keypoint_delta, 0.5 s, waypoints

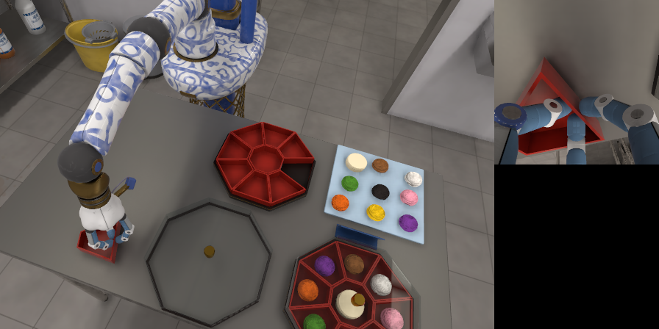R -270 730 264, 1 98 -22, 52 -19 -83, 8, tips 0 -13 145, 10 6 144, -9 5 144. Base. Camera 757, 6 83 56, 100 -7 0

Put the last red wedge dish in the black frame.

R500499500502500496498501504t500517490i479488485m521489485 B500500500
